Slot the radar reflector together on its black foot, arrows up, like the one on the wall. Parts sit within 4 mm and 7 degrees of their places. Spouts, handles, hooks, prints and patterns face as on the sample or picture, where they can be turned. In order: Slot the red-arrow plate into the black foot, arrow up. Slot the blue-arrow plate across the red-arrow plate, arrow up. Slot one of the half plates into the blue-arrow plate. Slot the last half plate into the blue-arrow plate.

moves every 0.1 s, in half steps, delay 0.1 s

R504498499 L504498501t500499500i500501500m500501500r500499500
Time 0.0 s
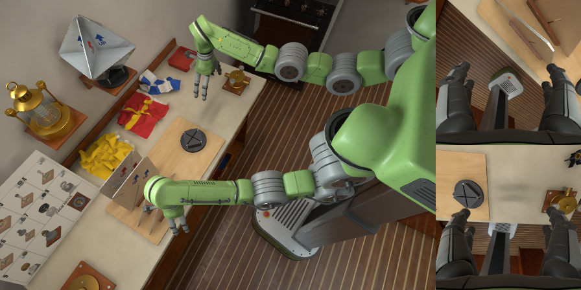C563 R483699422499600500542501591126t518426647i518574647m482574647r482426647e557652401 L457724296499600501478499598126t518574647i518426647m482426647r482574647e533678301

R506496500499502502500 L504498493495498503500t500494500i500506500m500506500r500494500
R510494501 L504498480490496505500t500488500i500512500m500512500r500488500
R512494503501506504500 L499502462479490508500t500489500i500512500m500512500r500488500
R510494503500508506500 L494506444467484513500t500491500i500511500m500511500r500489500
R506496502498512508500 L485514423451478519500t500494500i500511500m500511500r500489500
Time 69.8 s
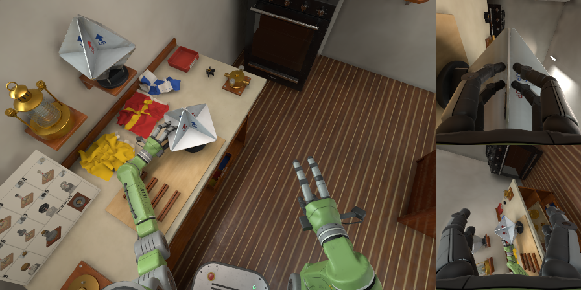C563 R555662301491544589524588459126t518426647i518574647m482574647r482426647e558710232 L444722382561499579499400500017t519517646i518484646m482484646r482516646e438719262

Lt500518500i500482500m500482500r500519500
Lt500516500i500485501m500484500r500517500
Lt500509500
Lt500504500i500494500m500494500
hold
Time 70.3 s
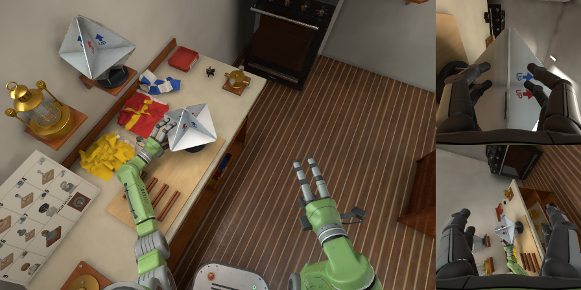C563 R555662301491544589524588459126t518426647i518574647m482574647r482426647e558710232 L444722382561499579499400500064t519540647i518460647m482460647r482540647e438719262

hold
L499498498
L490498491
L478498483
L459498469
L445498461
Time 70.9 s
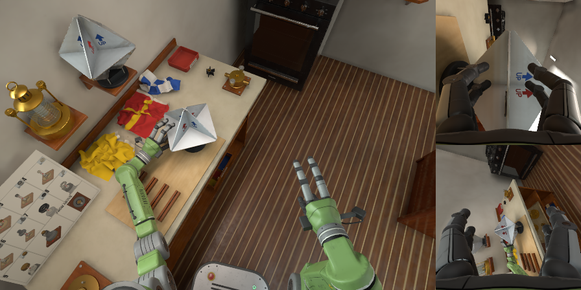C563 R555662301491544589524588459126t518426647i518574647m482574647r482426647e558710232 L442722381561499579499400500066t519541647i518459647m482459646r482541647e438719262

L431498453
L423496448
L427496451
L439498459
L457498471
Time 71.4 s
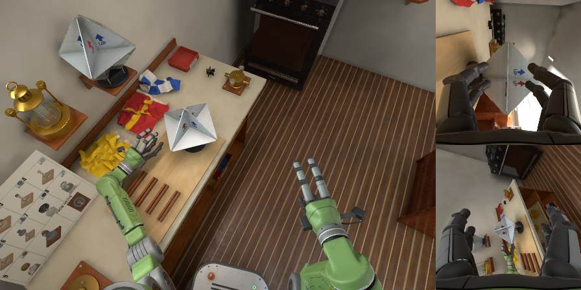C563 R555662301491544590524588459126t518426647i518574647m482574647r482426647e558710232 L425722369561499579499400500066t519541647i518459647m482459646r482541647e432720257

L473498479
L489496488
hold
hold
L502498499
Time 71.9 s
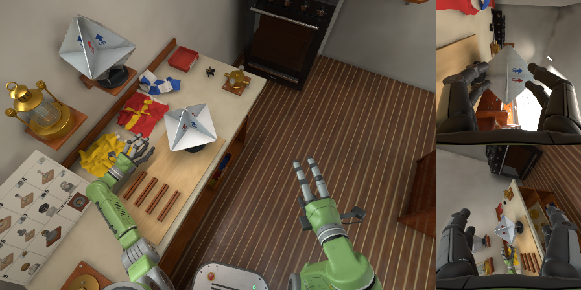C563 R555662301491544589524588459126t518426647i518574647m482574647r482426647e558710232 L418722365561499579499400500066t519541647i518459647m482459646r482541647e430719256

hold
hold
hold
hold
hold
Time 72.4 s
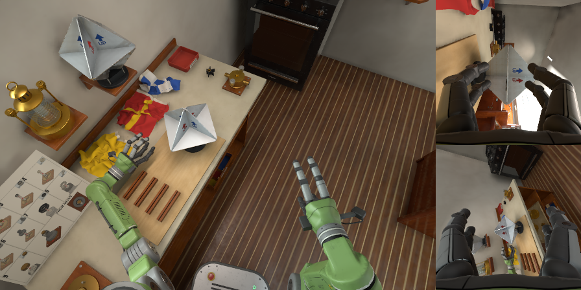C563 R555662301491544589524588459126t518426647i518574647m482574647r482426647e558710232 L418722365561499579499400500066t519541647i518459647m482459646r482541647e430719256

hold
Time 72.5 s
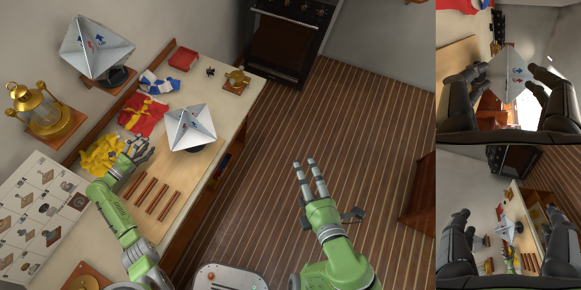C563 R555662301491544589524588459126t518426647i518574647m482574647r482426647e558710232 L418722365561499579499400500066t519541647i518459647m482459646r482541647e430719256

L501498498
done
